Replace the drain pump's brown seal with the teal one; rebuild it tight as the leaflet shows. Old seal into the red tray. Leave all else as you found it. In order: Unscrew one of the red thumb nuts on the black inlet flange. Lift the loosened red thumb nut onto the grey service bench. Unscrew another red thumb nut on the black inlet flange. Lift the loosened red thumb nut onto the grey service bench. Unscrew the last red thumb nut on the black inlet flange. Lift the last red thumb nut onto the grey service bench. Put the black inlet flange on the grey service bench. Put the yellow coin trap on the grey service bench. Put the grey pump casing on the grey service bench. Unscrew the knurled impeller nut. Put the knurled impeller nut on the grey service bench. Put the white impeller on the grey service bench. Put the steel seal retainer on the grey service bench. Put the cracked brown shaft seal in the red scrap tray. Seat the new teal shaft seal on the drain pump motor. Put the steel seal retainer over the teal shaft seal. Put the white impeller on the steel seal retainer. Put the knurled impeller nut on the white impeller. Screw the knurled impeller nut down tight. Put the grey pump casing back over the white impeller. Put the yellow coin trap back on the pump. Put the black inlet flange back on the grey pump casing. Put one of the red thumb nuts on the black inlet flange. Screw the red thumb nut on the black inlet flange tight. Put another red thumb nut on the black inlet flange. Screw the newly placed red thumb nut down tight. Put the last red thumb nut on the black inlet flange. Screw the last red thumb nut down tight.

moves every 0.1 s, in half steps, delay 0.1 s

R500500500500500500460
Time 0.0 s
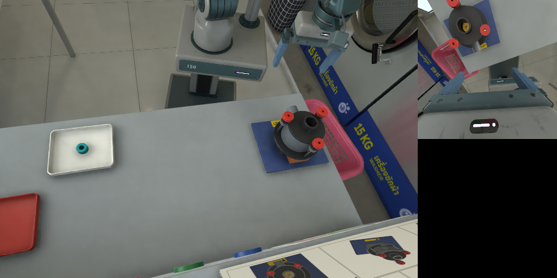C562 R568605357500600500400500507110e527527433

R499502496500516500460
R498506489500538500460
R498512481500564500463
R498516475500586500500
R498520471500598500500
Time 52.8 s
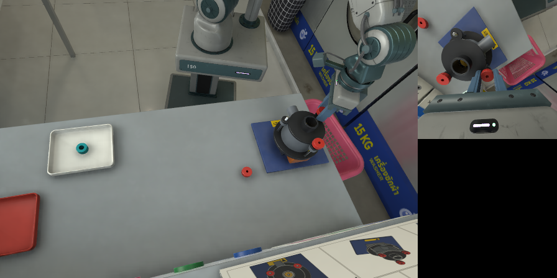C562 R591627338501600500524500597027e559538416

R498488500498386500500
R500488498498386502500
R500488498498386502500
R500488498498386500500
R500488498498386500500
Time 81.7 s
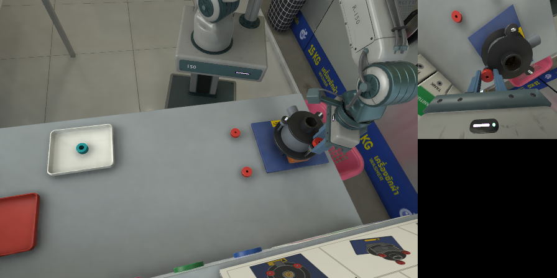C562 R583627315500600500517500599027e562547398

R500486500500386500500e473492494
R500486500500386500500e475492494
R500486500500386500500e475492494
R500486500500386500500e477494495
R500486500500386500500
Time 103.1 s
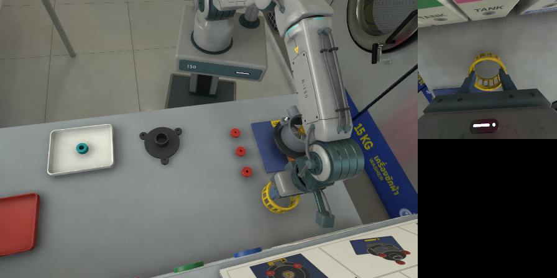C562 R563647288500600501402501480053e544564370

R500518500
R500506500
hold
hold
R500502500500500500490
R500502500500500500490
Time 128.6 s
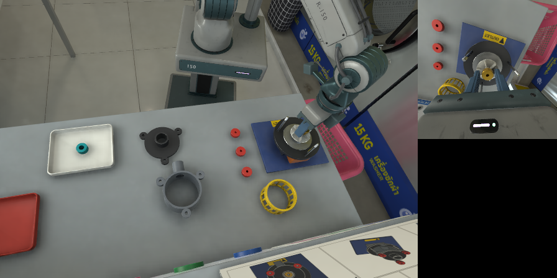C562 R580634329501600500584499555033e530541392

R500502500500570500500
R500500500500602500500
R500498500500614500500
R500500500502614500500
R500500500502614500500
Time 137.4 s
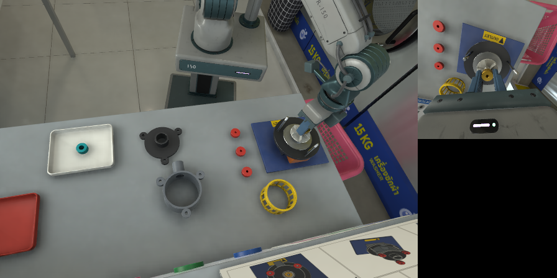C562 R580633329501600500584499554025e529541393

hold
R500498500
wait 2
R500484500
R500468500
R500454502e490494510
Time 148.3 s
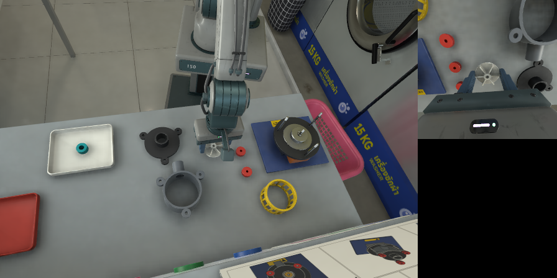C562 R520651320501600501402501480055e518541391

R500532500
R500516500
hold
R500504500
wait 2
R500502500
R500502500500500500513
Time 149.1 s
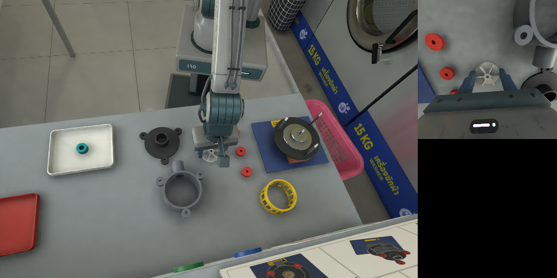C562 R519658320501600501402501480055e518544388

hold
hold
hold
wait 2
R500478500
R502452500
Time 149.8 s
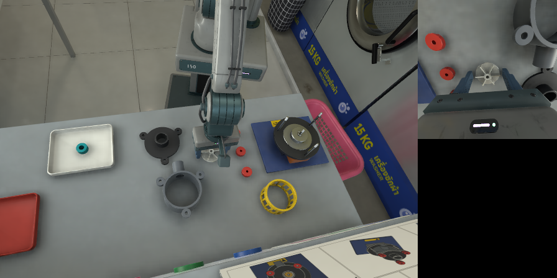C562 R519658320501600500402501480067e518544388

R512426503
R526414504
R546412506
R563418510500500500491
R575428511
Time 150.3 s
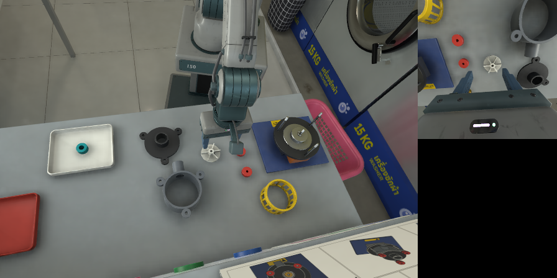C562 R524640320501600500402501480068e520538397

R584436511
R590444512
R593450515
R595460516
R597466514
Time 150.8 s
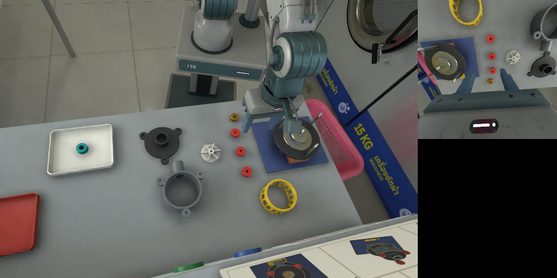C562 R549622324501600500402501480059e528534405

R602476513
R601486515
R591504515
R577518512
R548528507
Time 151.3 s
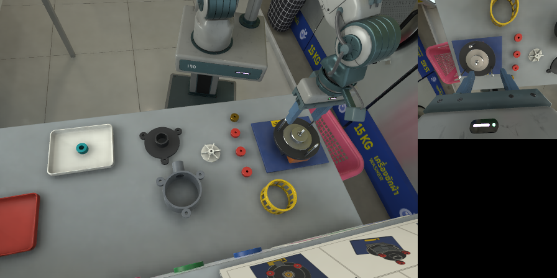C562 R573618327501600500402501480059e534536403

R524530503
R508520502
hold
hold
hold
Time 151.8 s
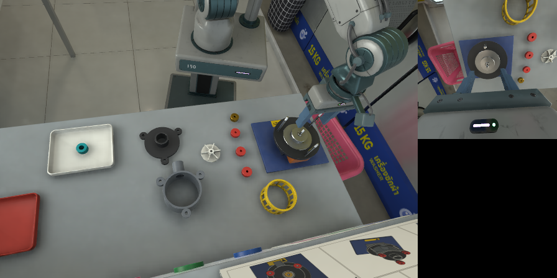C562 R580624329501600501402501480059e537537401

hold
R498518500
R498538500502502500500
R500548500
R500546500500500500500
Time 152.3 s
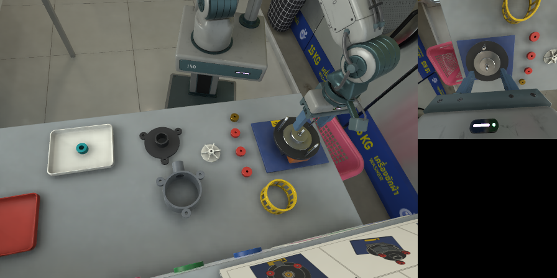C562 R580630328501600501402501481059e538539399

R500546502
R500546500
R500544500
R500536500
R500522500
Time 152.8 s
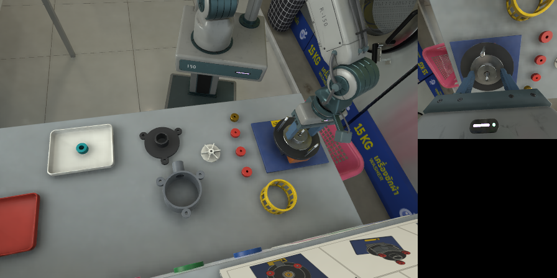C562 R580641329501600501402501481059e539541395

hold
hold
R500498500500500500460
R500500500500500500460
R500500500500500500460
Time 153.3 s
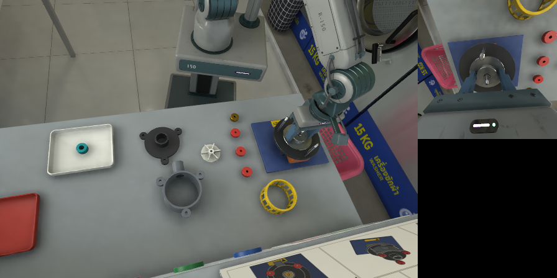C562 R580642328501600501402501481045e540541394

R500500502500500500490
R500500500500500500490
R500500500500500500490
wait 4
R500478500
R500454500
R498436500
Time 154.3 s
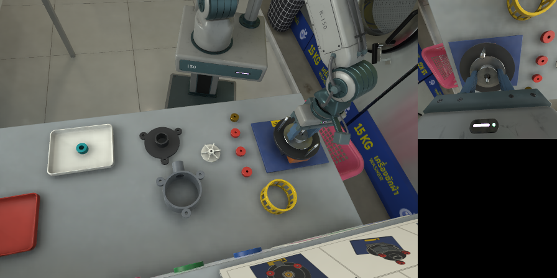C562 R580640328501600501402501481046e540541395

R498432502
R500430500
R498430498
R487436487
R470448471
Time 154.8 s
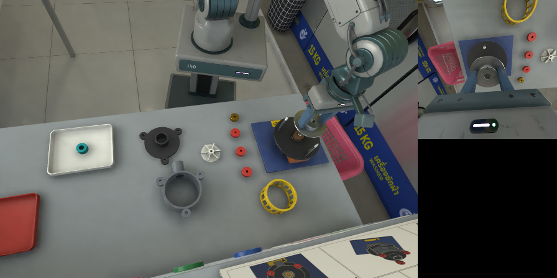C562 R580622328501600501402501480046e538537401

R448472447
R432494429
R424514421
R423526423
R425536425
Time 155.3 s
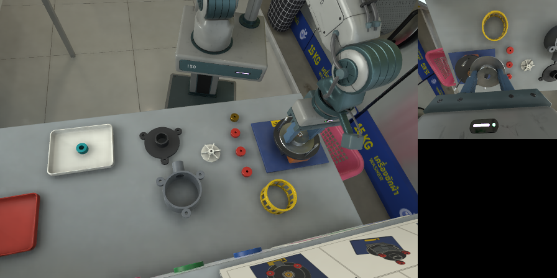C562 R564619312501600502402501480046e534541394

R427542426
R430550429
R434556431
R437562434
R440568439
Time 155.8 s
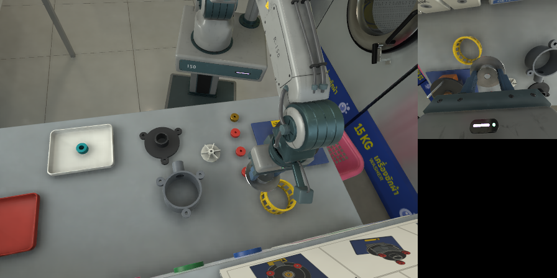C562 R544633291501600501402501480046e527555375

R448578447
R458582458
R474574471
R487560487
R495542495
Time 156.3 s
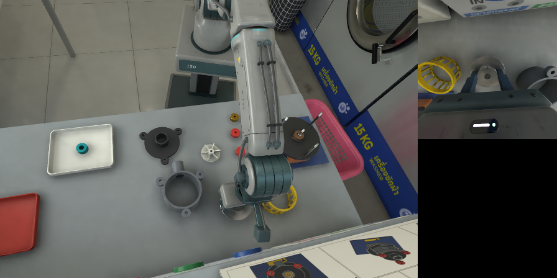C562 R534652282501600501402501480046e524566365

R498530500
R500516500
hold
hold
R500502502500500500513
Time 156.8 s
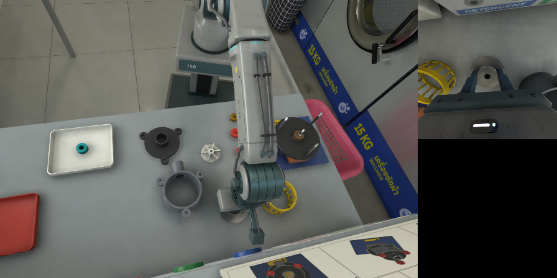C562 R534657281501600501402501480046e524569363

hold
R500502500
hold
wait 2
R500480500
R503456503
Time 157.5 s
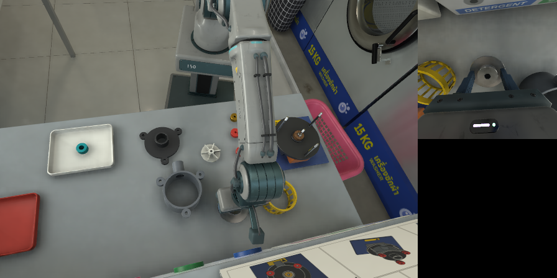C562 R534657282501600501402501480059e524569364

R515432516
R532424532
R547422548
R556426558500500500481
R561430563
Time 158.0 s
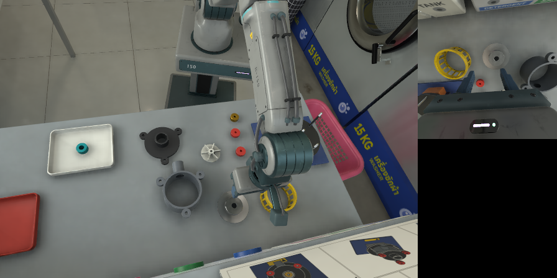C562 R543637291501600500402501480047e527555374

R565434566
R566440569
R568444571
R568448571
R569454573
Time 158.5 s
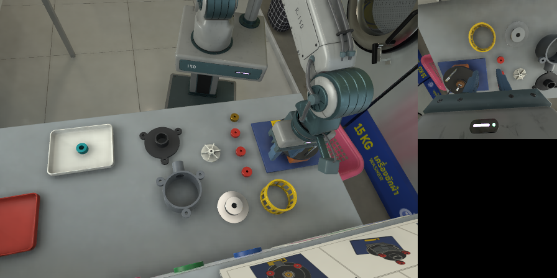C562 R561622309501600500402501481040e533543390

R573464574
R573476574
R563500564
R550522552
R532536532
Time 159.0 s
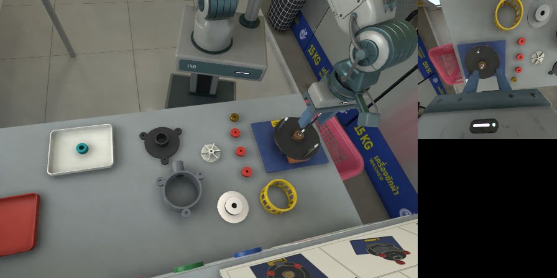C562 R577618325501600500402501481040e536537400

R515536516
R503524505
hold
hold
hold
hold
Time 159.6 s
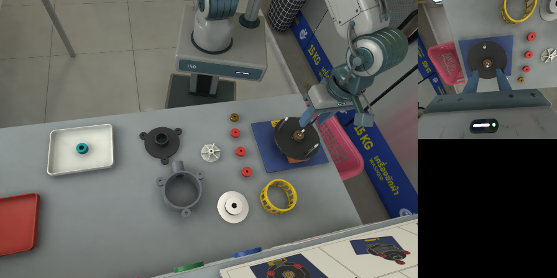C562 R580623329501600501402501481040e538537401

R500518500
R502538500
R502548500500498500500
R500546500
R498546502
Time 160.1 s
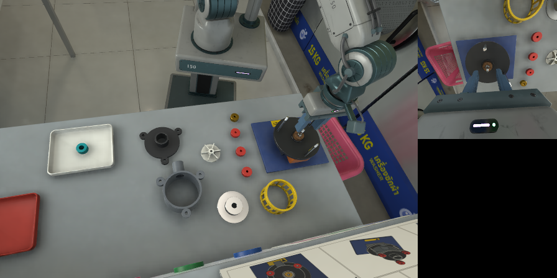C562 R580631329501600501402501480040e539538399

R500546500
R500542500
R500536500
R500522502
hold
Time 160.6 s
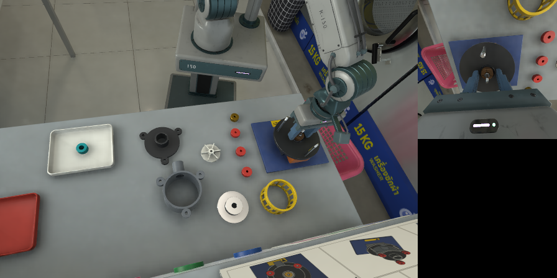C562 R580642329501600501402501480040e540541395

hold
R498500500500500500460
hold
hold
R500500500
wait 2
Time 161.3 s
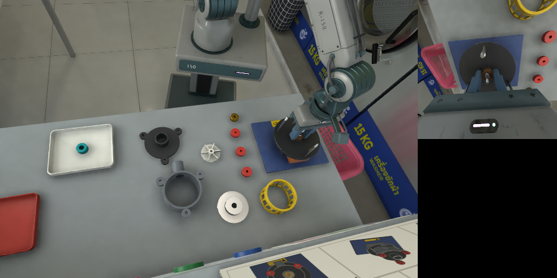C562 R580642329501600501402501480027e540541395

R500478500
R500456500
R500438500
R500434500
R500430500
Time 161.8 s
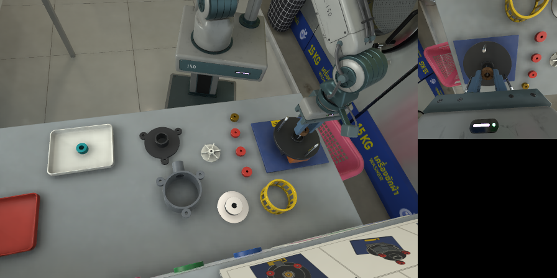C562 R580631329501600501402501480027e539538399

R494434499500502500500
R471450491498504500500
R445470481496508499500
R418490475494512499500
R400500471494514499500
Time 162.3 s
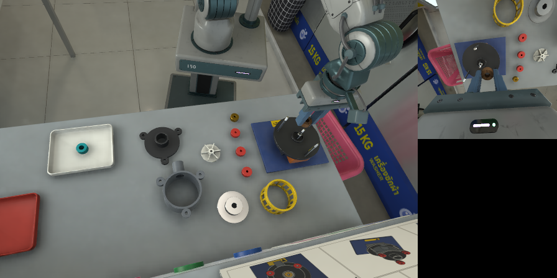C562 R572620326501600499401501484027e536536403

R393506467492514500500
R393510467492514500500
R393512467492514500500
R393514467492514500500
R393514467492516500500
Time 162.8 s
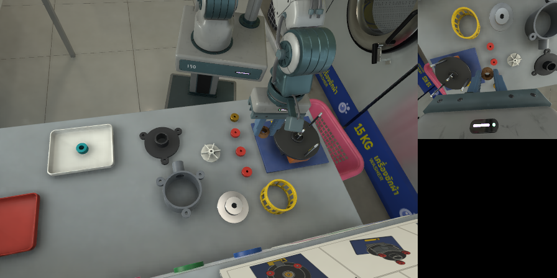C562 R544622318501600492400501497027e528534405

R393514467494516501500
R393516467494514501500
R393516467491514502500
R395516468491514502500
R395516468491514502500
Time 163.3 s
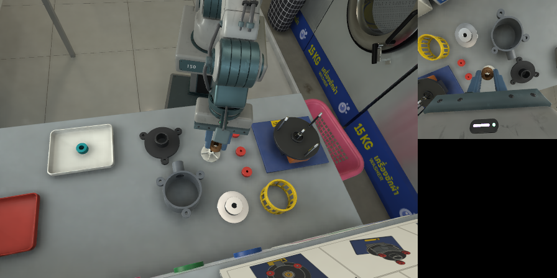C562 R515626309499599485401501510027e520536401

R393518467491514502500
R393518467491514502500
R393518467491516502500
R395518468491516502500
R394518470491514502500
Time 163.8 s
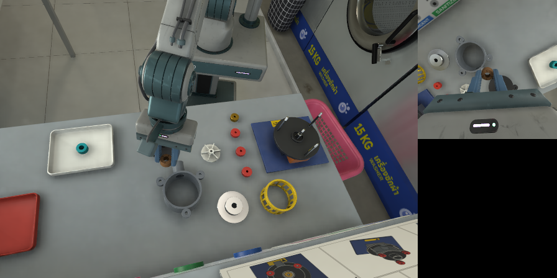C562 R487631301495597478403501524027e512540394

R392518469491514502500
R393518467493514503500
R393518467493514505500
R393520467491516504500
R392520469491516504500
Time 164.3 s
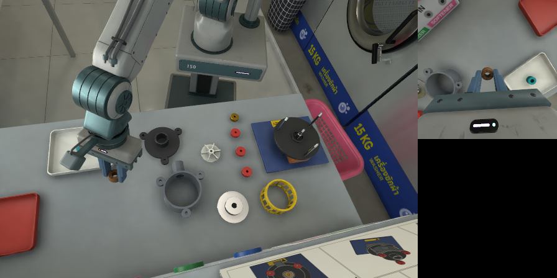C562 R456636291489595472407500538027e498551383

R392520469491514504500
R393518467493514505500
R393518467493514505500
R394520470493514505500
R398520472493514505500
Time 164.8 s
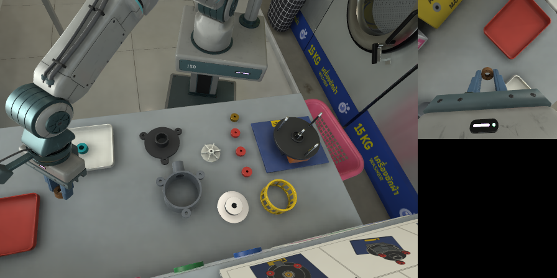C562 R430641284483593469412500548027e488564376

R408518473493514505500
R429514480493510503500
R452508487495506503500
R475502492
hold
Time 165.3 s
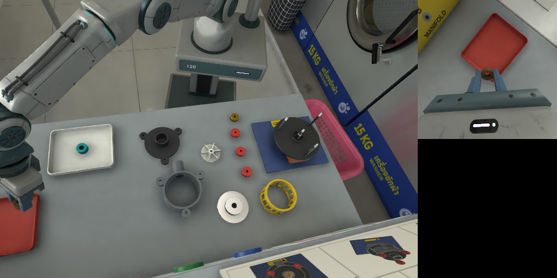C562 R411645278477591466417500556027e476582369

hold
hold
hold
R491516494495502503500
R482532490488502508500
R482542490488500508500
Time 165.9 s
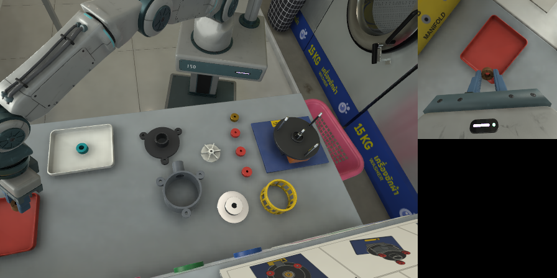C562 R409647278475590464417500556027e475583369

R489534493493500505500
R495530497
R498524500
R500514500
R502510502500500500500
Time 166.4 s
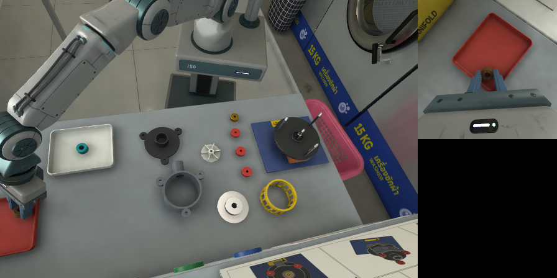C562 R407654276473587460418500557027e475584369

hold
hold
R500510500502500498510
hold
hold
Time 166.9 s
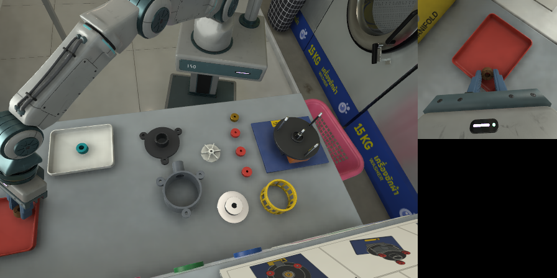C562 R407654276472587459417500557028e475584369

hold
R502498502
hold
hold
hold
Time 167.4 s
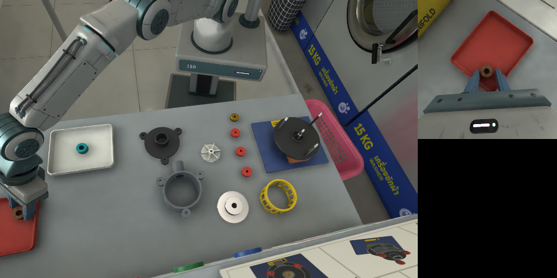C562 R407656276473587460418500557037e475584369

hold
R500480500
R503464503502498498500
R517460524507492495500
R535472553517486489500
R554484580526478485500
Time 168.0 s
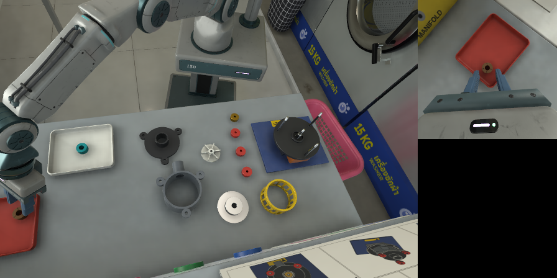C562 R411649282478590463415500552037e476578372

R564494595531474482503
R569502602533472483500
R568504606534472485500
R565506601534474487500
R559506591531476489500
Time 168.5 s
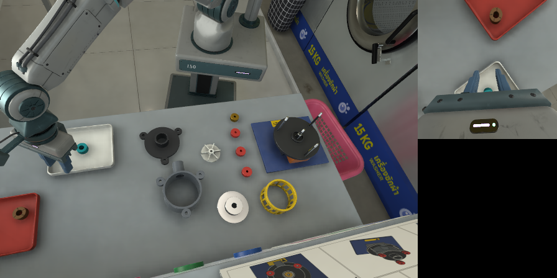C562 R426648305495599485405500532037e479564380

R545506572527482492500
R532506550519486496500
R517504526
hold
hold
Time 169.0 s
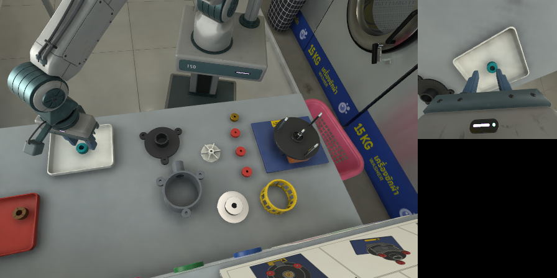C562 R435649319500600501402500520040e483557384

R500500500500500498500
hold
hold
hold
R488512497
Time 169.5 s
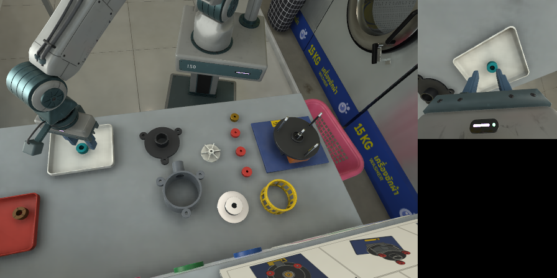C562 R435649319501600501402501520040e482557384

R478524497500502500500
R480532497
R490526498
R498516500
hold
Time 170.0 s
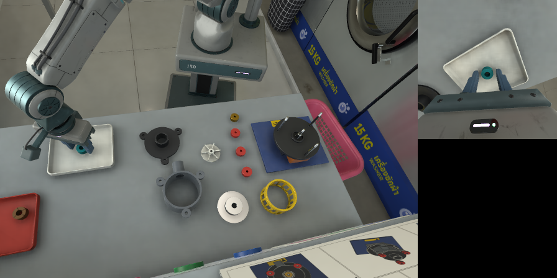C562 R431656318501600501402501521040e480561382

hold
R500498500500500500483
hold
R500500500
hold
hold
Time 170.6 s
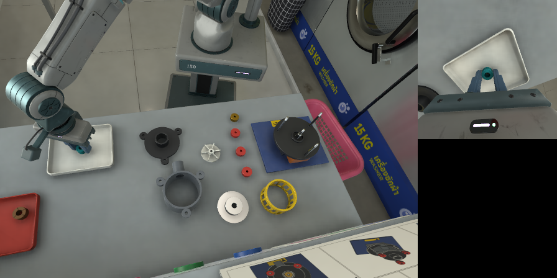C562 R431656318501600501402501521026e480561382

hold
R500478500
R504456501
R528446502500496500500
R556450505500494500500
R583454505500492500500
